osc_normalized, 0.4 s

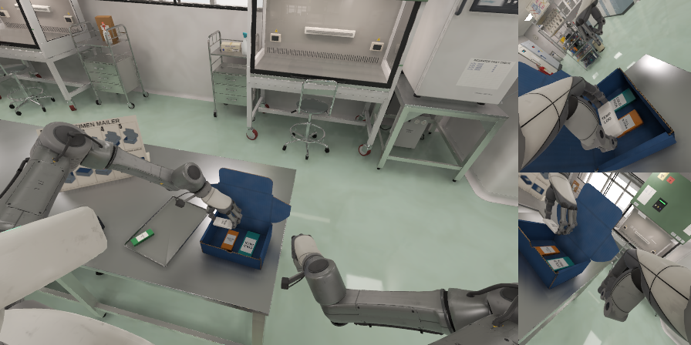R 525 -206 164, 24 9 -97, 90 35 26, 0, tips 23 48 87, 19 51 134, 7 47 81, -11 44 72. L 613 78 127, 7 -3 -100, -2 100 -3, 70, tips 12 -7 134, 25 -93 136, 6 -94 135, -11 -88 131. Base. Camera 83 -193 894, 72 19 -66, 28 -96 3

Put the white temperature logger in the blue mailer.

[0.000, -0.001, 0.000, 0.000, 0.000, 0.000, 1.00, 0.000, 0.000, 0.000, 0.000, 0.000, 0.000, 0.000, 0.000, 0.000, 0.000, 0.000, 0.000, 0.006, -0.117, -0.375, -0.009, -0.003, -0.040, -0.06, 0.000, 0.000, 0.000, 0.000, 0.000, 0.000, 0.000, 0.000, 0.000, 0.000, 0.000, 0.000, 0.000, 0.000, 0.000]
